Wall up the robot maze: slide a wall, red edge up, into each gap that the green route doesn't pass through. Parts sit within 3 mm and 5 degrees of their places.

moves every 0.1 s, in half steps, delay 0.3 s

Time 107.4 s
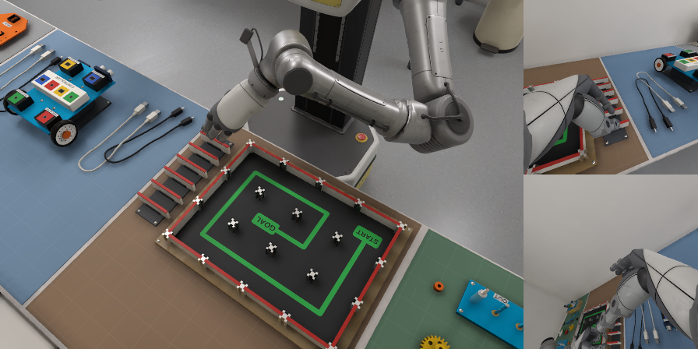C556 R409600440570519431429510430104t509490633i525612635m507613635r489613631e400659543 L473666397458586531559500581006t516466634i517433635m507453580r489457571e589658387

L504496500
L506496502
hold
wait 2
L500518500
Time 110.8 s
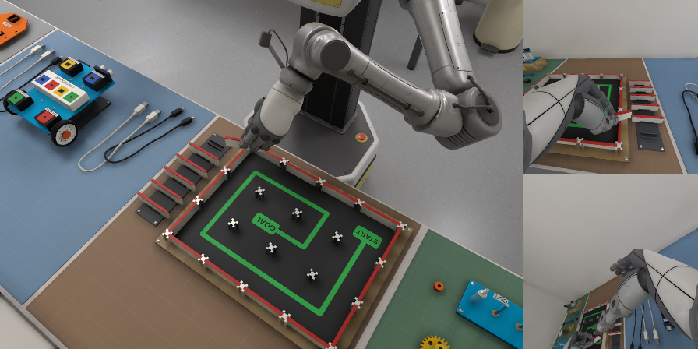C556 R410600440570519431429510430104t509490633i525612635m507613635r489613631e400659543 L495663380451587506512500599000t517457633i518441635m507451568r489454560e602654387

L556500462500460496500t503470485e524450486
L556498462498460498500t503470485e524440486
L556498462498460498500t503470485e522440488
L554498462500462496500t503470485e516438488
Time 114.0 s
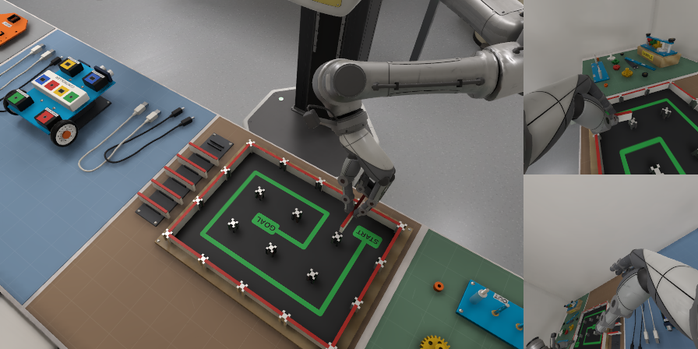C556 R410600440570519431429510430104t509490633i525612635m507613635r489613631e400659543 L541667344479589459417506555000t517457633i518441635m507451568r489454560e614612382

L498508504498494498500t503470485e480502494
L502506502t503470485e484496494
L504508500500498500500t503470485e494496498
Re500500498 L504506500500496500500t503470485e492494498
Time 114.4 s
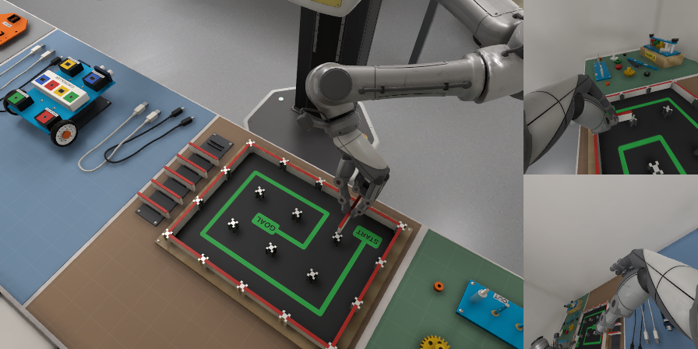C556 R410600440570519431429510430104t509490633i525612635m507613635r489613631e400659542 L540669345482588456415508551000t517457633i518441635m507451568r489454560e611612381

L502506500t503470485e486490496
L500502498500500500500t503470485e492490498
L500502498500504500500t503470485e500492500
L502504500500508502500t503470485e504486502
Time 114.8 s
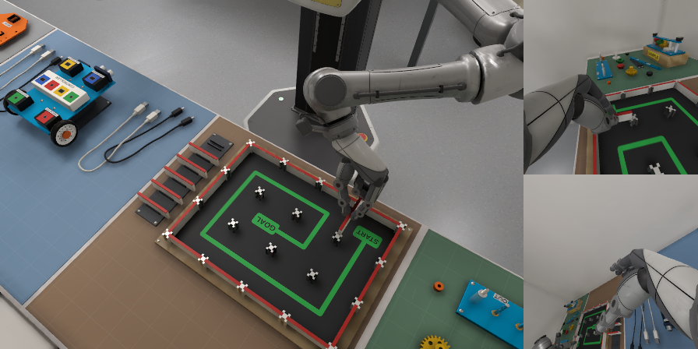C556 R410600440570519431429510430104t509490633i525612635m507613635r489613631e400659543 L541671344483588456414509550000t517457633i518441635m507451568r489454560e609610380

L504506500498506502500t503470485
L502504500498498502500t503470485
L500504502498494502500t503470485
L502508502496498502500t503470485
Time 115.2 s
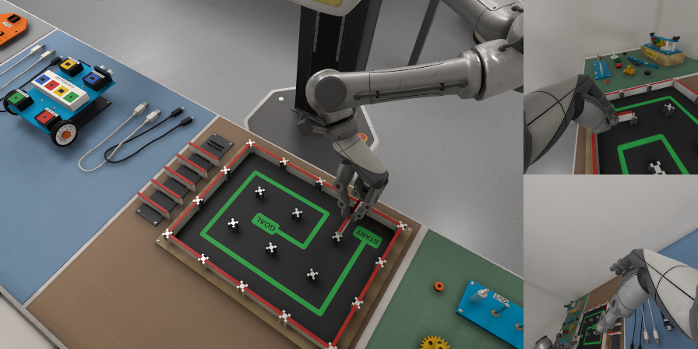C556 R410600440570519431429510430104t509490633i525612635m507613635r489613631e401659543 L541672344481588456415508553000t517457633i518441635m507451568r489454560e610608381

L502510502496500504500t503470485
L502510502496500504500t503470485
L502510502t503470485
L502512502t503470485
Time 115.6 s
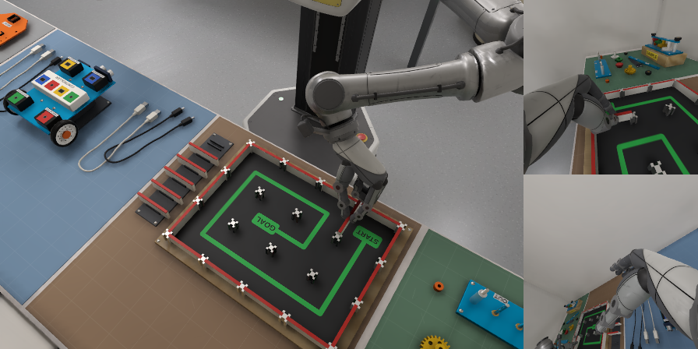C556 R410600440570519431429510430104t509490633i525612635m507613635r489613631e401659543 L541674345480586454414508551000t517457633i518441635m507451568r489454560e610609380

L502510502498500500500t503470485
L502510502t503470485
L502506502498500502500t503470485
Lt503470486
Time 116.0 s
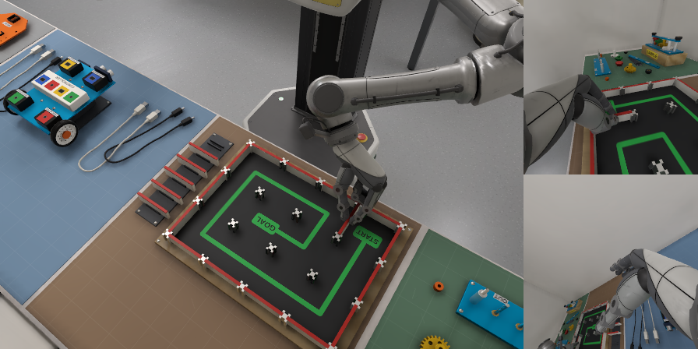C556 R410600440570519431429510430104t509490633i525612635m507613635r489613631e400659543 L541677345479585452414508551000t517457633i518441635m507451568r489454560e610611380

Lt503471485
Lt503471485
L502498500t503471485
Lt503471486
Lt503470486
Lt504470486
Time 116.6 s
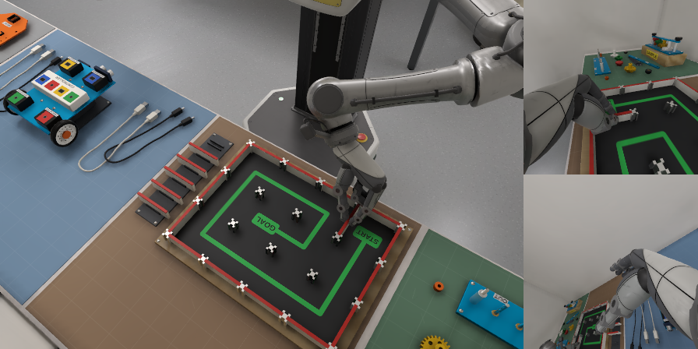C556 R410600440570519431429510430104t509490633i525612635m507613635r489613631e401659543 L541677345479585452414507551000t517457633i518442635m507451568r489454560e610611380

Lt504470486
Lt502483493i503518492
Lt500498499i500502499
Lt500501500i500499500
hold
Li500499500
L500500502t500500499
Lt500504500i500496500
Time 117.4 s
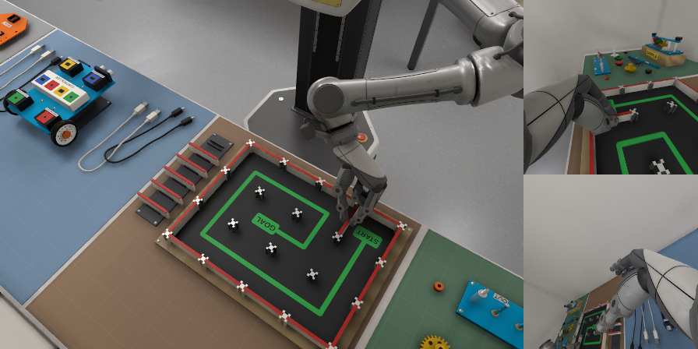C556 R410600440570519431429510430104t509490633i525612635m507613635r489613631e400659543 L541677345479585452414507551000t517460634i518440635m507451568r489454560e610611380

Lt499507500i499494500m500501505r500502505
Lt499506501i499494500m500501504
Lm500501508r500501507
L502490502m500500505r500501506
L502476502m500499504r500501505
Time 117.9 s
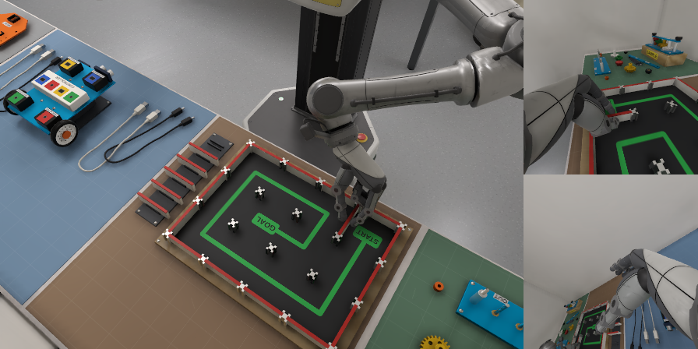C556 R410600440570519431429510430104t509490633i525612635m507613635r489613631e400659543 L541677345479585452414507551006t516465634i517434635m507452571r489455564e610611380

L494462506500504500500i500501500m500500502r500501503
L480452514500512500500m500500502
L466454522500520500500m500500502r500500501
L456472528502530500500m500500502
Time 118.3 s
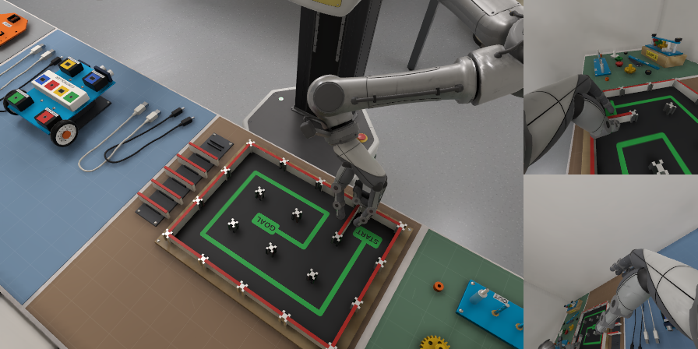C556 R410600440570519431429510430104t509490633i525612635m507613635r489613631e400659543 L541674345479585452414507551008t516466634i517432635m507452576r489457570e611609381

L448488530502536500500m500500502
L448496532502536500500
L450498532502536500500
L450498532502538502500
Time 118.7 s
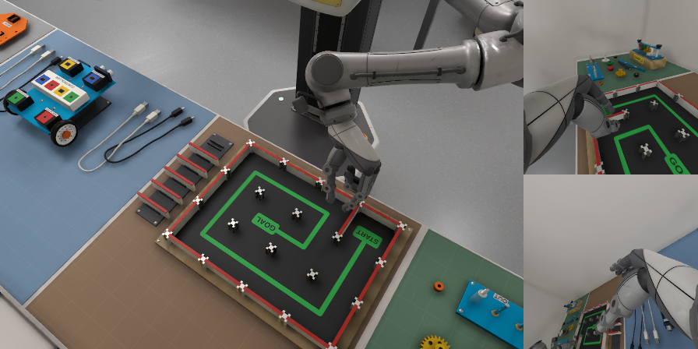C556 R410600440570519431429510430104t509490633i525612635m507613635r489613631e401659543 L531666351469585458427507568007t516466634i517433635m507453579r489457571e609605380

L448498532502538502500
L448498530502538502500
L448498532502538502500
L448498532502538502500
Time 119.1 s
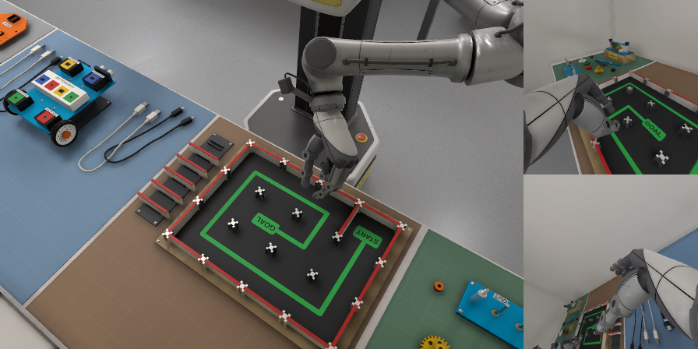C556 R410600440570519431429510430104t509490633i525612635m507613635r489613631e400659543 L519666358459586470449506586007t516466634i517433635m507453580r489457571e608605380

L448498530502538500500
L448500530502538500500
L448500530502538502500
L448498530504536502500
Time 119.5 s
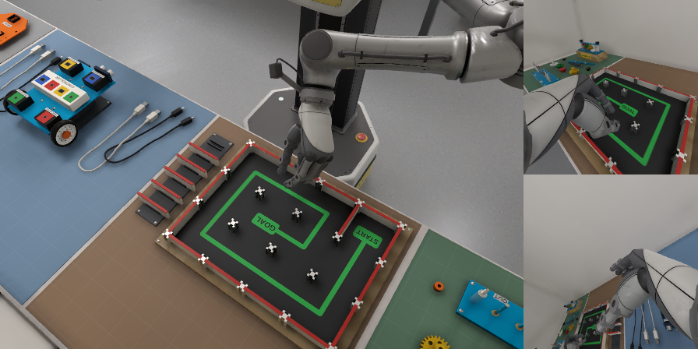C556 R410600440570519431429510430104t509490633i525612635m507613635r489613631e400659543 L508666365453586482472505596007t516466634i517433635m507453580r489457571e606605379

L448498530504538502500e486498496
L446500530502538502500
L448500530502538502500
L448500530502538502500
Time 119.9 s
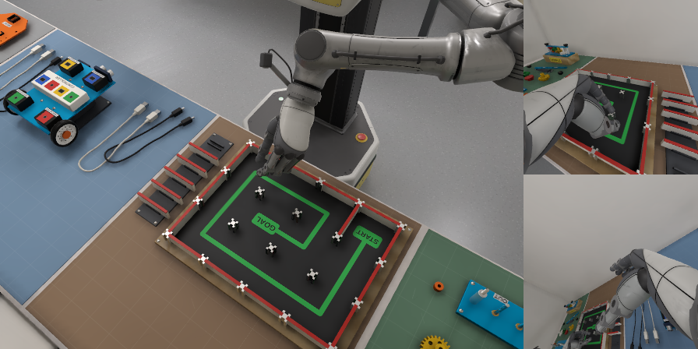C556 R410600440570519431429510430104t509490633i525612635m507613635r489613631e401658543 L496666372450586497500503600007t516466634i517433635m507453580r489457571e603605379

L446498530502536502500
L446498530502536502500
L444502530504538500500
L444506530504538500500
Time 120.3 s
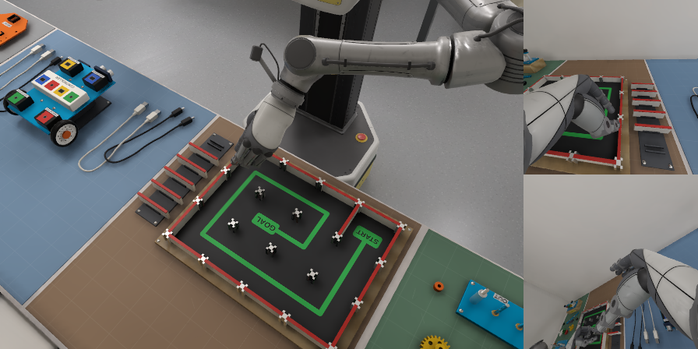C556 R410600440570519431429510430104t509490633i525612635m507613635r489613631e401658543 L484666379451586513528502596007t516466634i517433635m507453580r489457571e598606378

L450512526502532502500
L464522520500520502500
L478524514502508502500
hold
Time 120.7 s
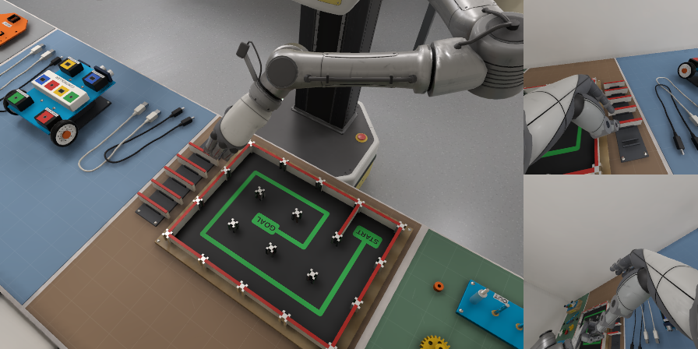C556 R409600440570519431429510430104t509490633i525612635m507613635r489613631e401658543 L471667386457586527554500584007t516466634i517433635m507453580r489457571e590608376

hold
hold
hold
L500510500500502500500
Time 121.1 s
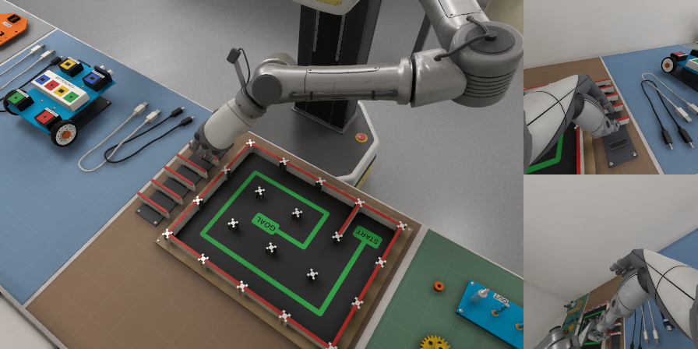C556 R409600440570519431429510430104t509490633i525612635m507613635r489613631e401658543 L467671389458586531559500581007t516466634i517433635m507453580r489457571e587610376

L500522500
L502524500500502500500
L504518500
L504514500
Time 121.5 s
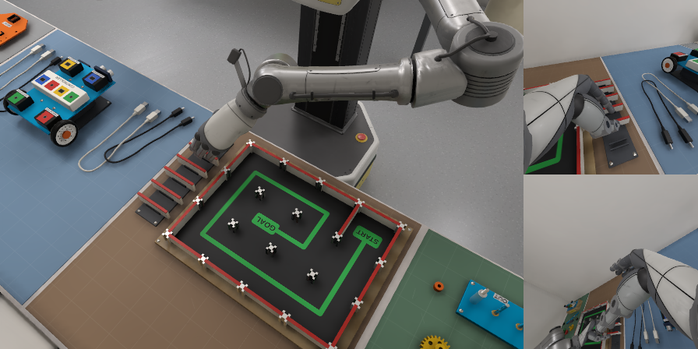C556 R410600440570519431429510430104t509490633i525612635m507613635r489613631e401658543 L467673389458586531560500580007t516466634i517433635m507453580r489457571e587612376

L502512502t500499500
Lt501496500i500503500
L502502500
L502500500t501496500i500504500
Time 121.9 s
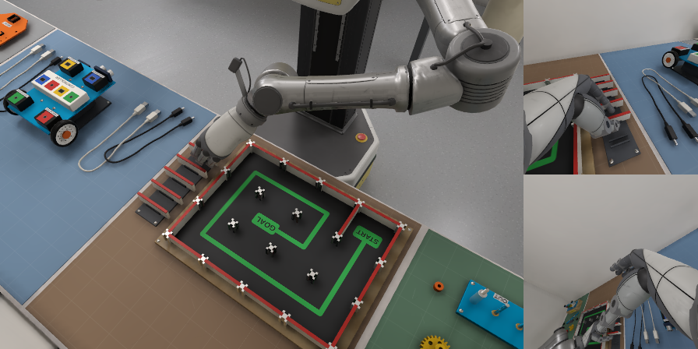C556 R410600440570519431429510430104t509490633i525612635m507613635r489613631e401658543 L467677389459586531560500580007t516466634i517433635m507453580r489457571e586614376

Lt500496500i500504500
Li500504500
Lt500497500i500504500
Lt501496500i501504500
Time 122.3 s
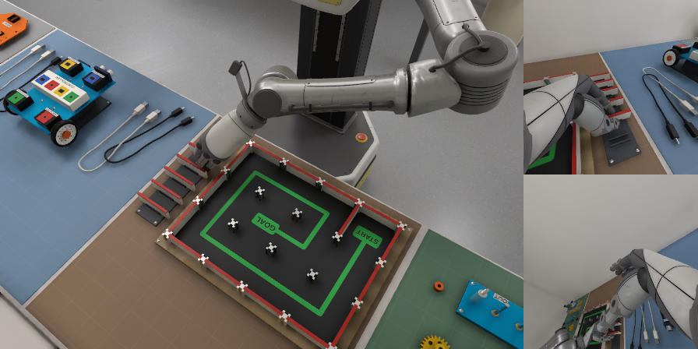C556 R410600440570519431429510430104t509490633i525612635m507613635r489613631e401658543 L467678389459586531560500580000t517461634i517437635m507453580r489457571e586614376

Lt500497499i500504499
Lt502484494i503516493m500500498r500500498
L502492502t503472487i505527486m500500496r500500497
L502478502t504467483i507531482r500500497
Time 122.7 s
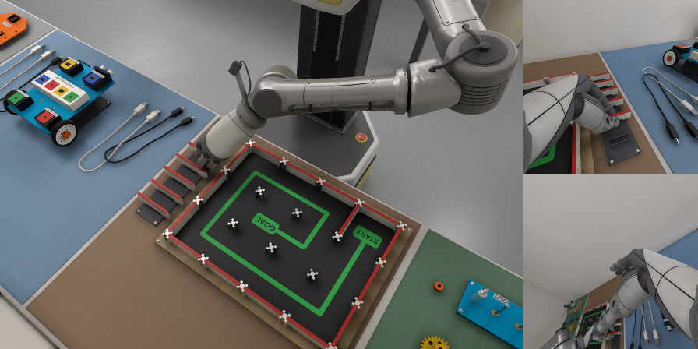C556 R410600440570519431429510430104t509490633i525612635m507613635r489613631e401658543 L467678389459586531560500580000t517459635i517440636m507453580r489457571e586614376

L504464500t504468484m500500497r500500497
L508452498t504469484i506531483m500500497r500500497
L516448488498500500500t504469484m500500497r500500497
L532450474t504469484m500500497r500499497
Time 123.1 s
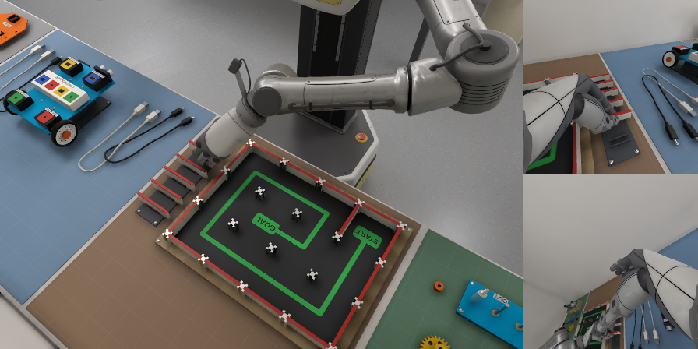C556 R409600440570519431429510430104t509490633i525612635m507613635r489613631e401658543 L467674389459586531560500580000t517457633i518442635m507453576r489457568e587612376

L552464458496498500500t503469485m500500497r500499497
L568480446496496500500t503469485m500500497r500499497
L576494438496496498500t503469485m500500497r500499497
L578498436496496498500t503469484m500500497e568482518
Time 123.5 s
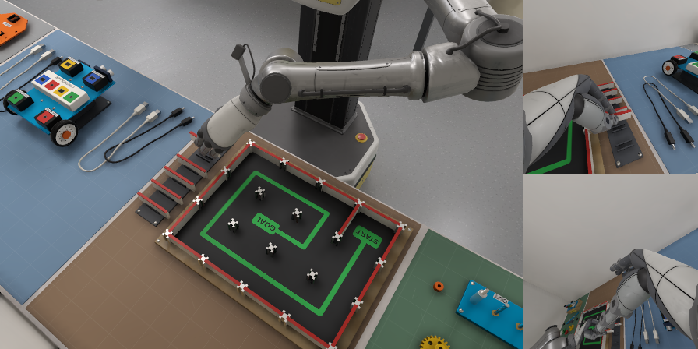C556 R409600440570519431429510430104t509490633i525612635m507613635r489613631e401658543 L472665384459586530560501580000t517457633i518442635m507452572r489456564e595605377

L578500434494496498500t503469484m500499498r500499499
L576498436494496498500t503469485r500498499
L572502440496496498500t503469485
L564504448496496500500t503469485
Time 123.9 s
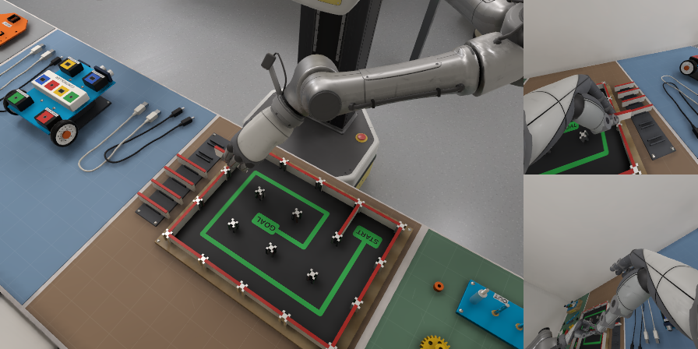C556 R410600440570519431429510430104t509490633i525612635m507613635r489613631e401658543 L488663370459588525557503582000t517457633i518442635m507452569r489455561e611601381

L550508458496498500500t503469484
L534512474t503469484
L518512486t503469485
L508506496t503469485
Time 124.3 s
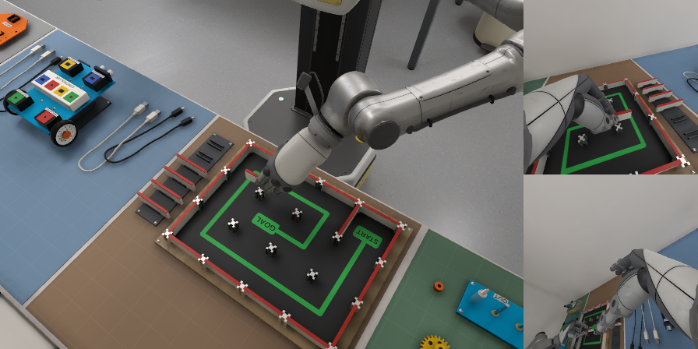C556 R410600440570519431429510430104t509490633i525612635m507613635r489613631e401658543 L503664357459589521555506583000t517457633i518442635m507451568r489453560e621601385

Lt503469485
Lt503469484
Lt503469484
Lt503469485
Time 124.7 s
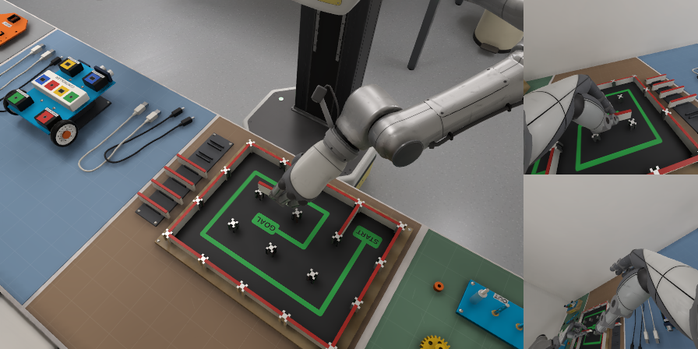C556 R410600440570519431429510430104t509490633i525612635m507613635r489613631e401658543 L506667354459589521555506583000t517457633i518442635m507451568r489453560e623602386

Lt503469485
L498498502t503469485
Lt503469484
Lt503469484
Lt503469484
Lt503469485
L502500502t503469485
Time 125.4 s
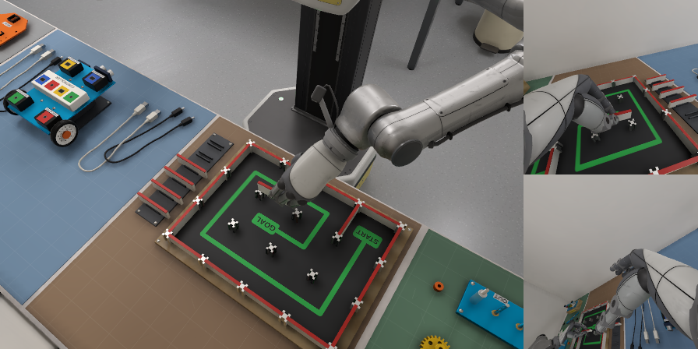C556 R410600440570519431429510430104t509490633i525612635m507613635r489613631e401658543 L506666354459589520555506583000t517457633i518442635m507451568r489453560e622602386

L504502504t503469485
L506506504t503469484
L506508504502500500500t503469484
L506508506t503469484
L506506506502502498500t503469485
L506506504t503469485
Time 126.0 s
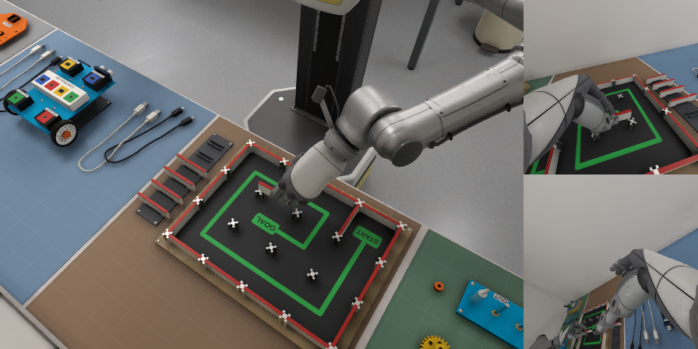C556 R410600440570519431429510430104t509490633i525612635m507613635r489613631e401658543 L507668355459589521555506583000t517457633i518442635m507451568r489453560e623602386

L502508502500500500500t503469485
L500508500500498500500t503469484
L500506498500496500500t503469484
L498506500t503469484
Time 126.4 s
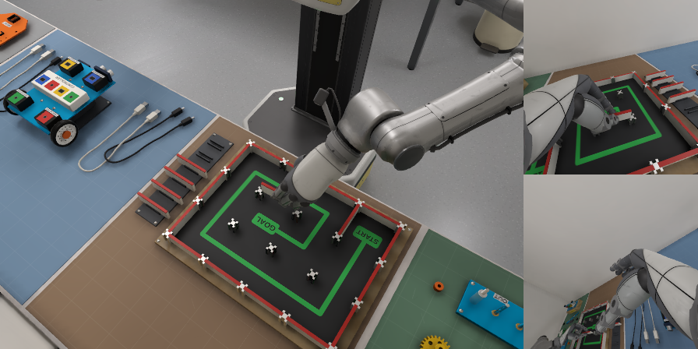C556 R410600440570519431429510430104t509490633i525612635m507613635r489613631e401658543 L508670355460589522556504583000t517457633i518442635m507451568r489453560e623603386

Lt503469485
L498502504500502500500t503469485
L498504502500506502500t503469485i506532482
L498506500500508502500t503469485
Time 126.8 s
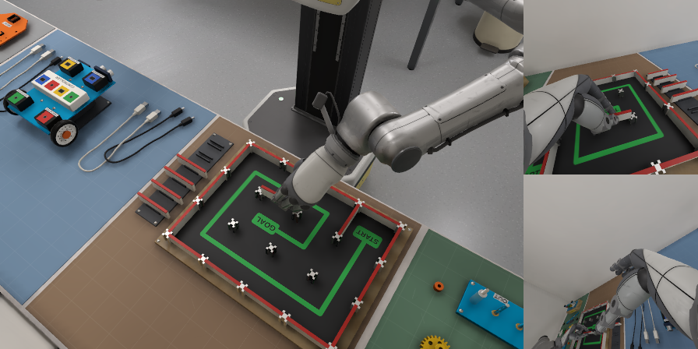C556 R410600440570519431429510430104t509490633i525612635m507613635r489613631e401658543 L507672355459589522554504584000t517457633i518442635m507451568r489453560e622604386

L500504502502500502500t503469485e496498498
L502502504502494502500t503469484
L504506502502496504500t503469484
L504508500504500506500t503469485
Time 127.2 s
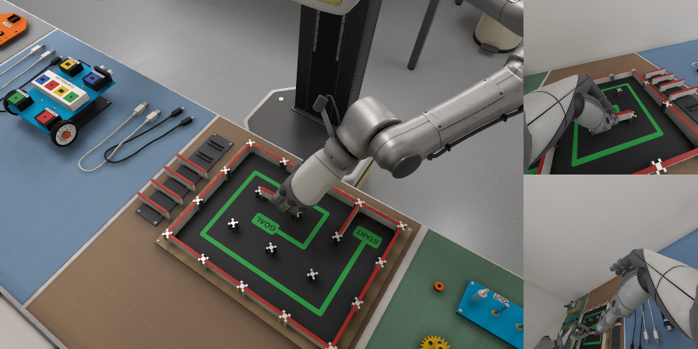C556 R410600440570519431429510430104t509490633i525612635m507613635r489613631e401658543 L507673355460588523557504582000t517457633i518442635m507451568r489453560e622604385

L502510500t503469485i506532482
L502510500500502502500t503469485
L502510502500502502500t503469485
L500510502502500502500t503469485
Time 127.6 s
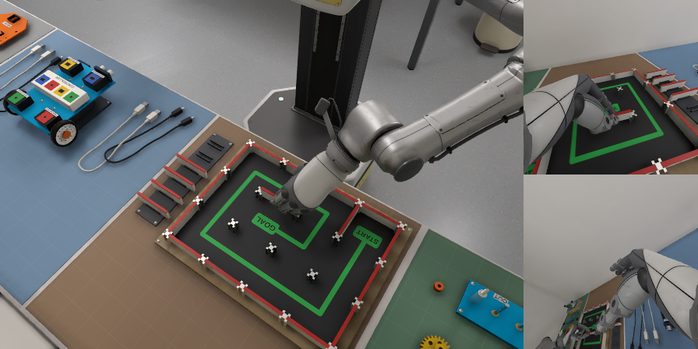C556 R410600440570519431429510430104t509490633i525612635m507613635r489613631e401658543 L507674355456587525555504583000t517457633i518442635m507451568r489453560e623605386

L500510502t503469485
L502508502500500502500t503469485
Lt504469485
Lt503469485
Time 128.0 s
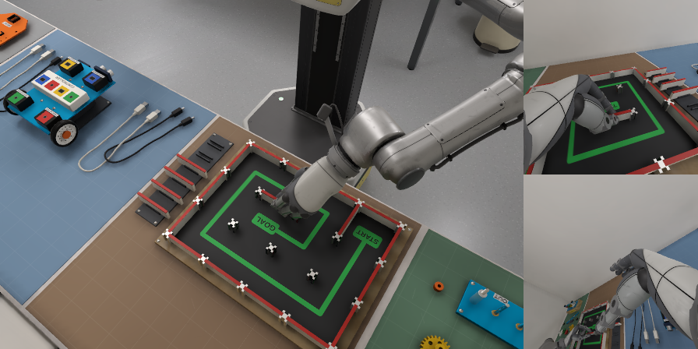C556 R410600440570519431429510430104t509490633i525612635m507613635r489613631e401658543 L507677355456586526556504583000t517457633i518442635m507451568r489453560e623607385

Lt503469485
Lt504469485
Lt502481492i504520491
Lt500497499i500504499
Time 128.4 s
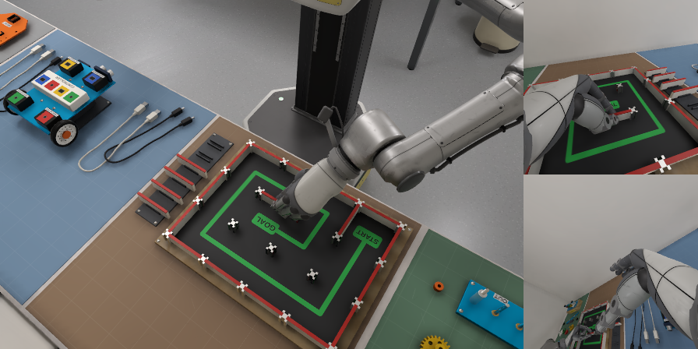C556 R410600440570519431429510430104t509490633i525612635m507613635r489613631e401658543 L507677355455585526556505583000t517457633i518441635m507451568r489453560e623608386

Lt500501500i500499500
hold
Lt500500499
Lt500501500i500499500
Lt500503500i500496500
Lt499507501i499493500m500499503r500502504
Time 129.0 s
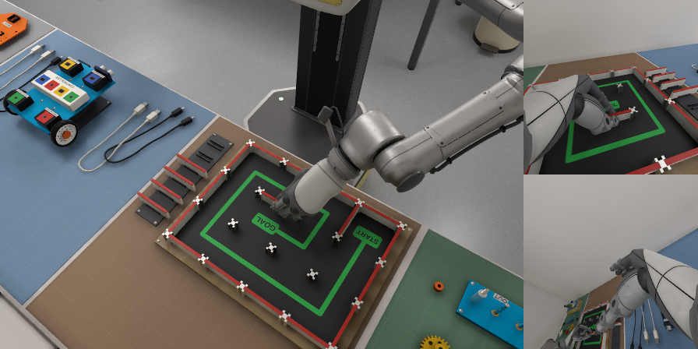C556 R410600440570519431429510430104t509490633i525612635m507613635r489613631e401658543 L507678355455586526556504583000t517459633i517439635m507451568r489453560e623608386

Lm500502507r500501505
Lt499503500i499497500m500501505r500501506
L500492502t500501500m499501507r500501506
L500476502m499500506r500501505
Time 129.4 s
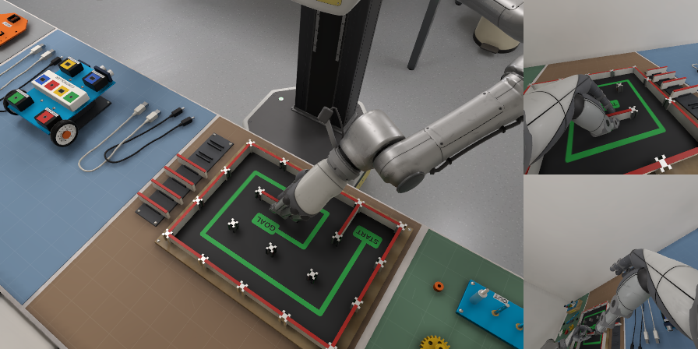C556 R410600440570519431429510430104t509490633i525612635m507613635r489613631e401658543 L507678355455586526556504583007t516466634i517433635m507452573r489454564e623608386

L494460506m500501504r500502504
L478448514m500500502
L456450526502502500500m500500501
L432470540
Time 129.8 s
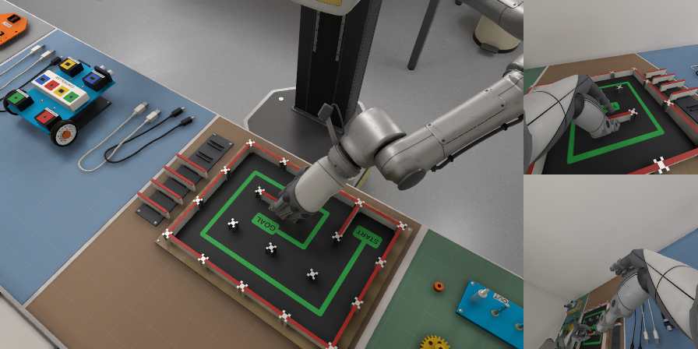C556 R410600440570519431429510430104t509490633i525612635m507613635r489613631e401658543 L507673355455585526555504583007t516466634i517433635m507453579r489456570e623606386

L416490548502502498500e424496470
L410496552502502498500e416498470
L410496552502502500500
L410498552502502500500
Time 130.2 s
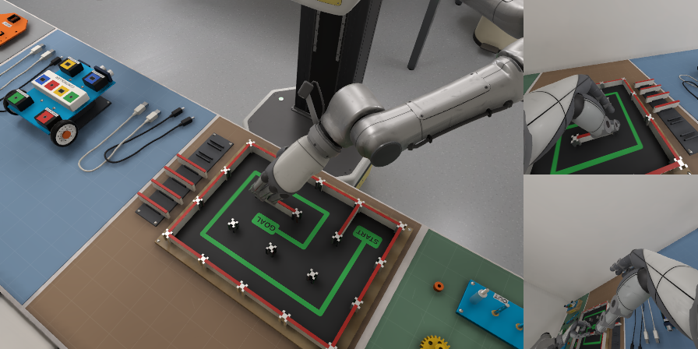C556 R410600440570519431429510430104t509490633i525612635m507613635r489613631e401658543 L491667364456585528557503582007t516466634i517433635m507453580r489457571e613603382

L412500552
L416506550502502498500
L426510542
L450520530500502500500
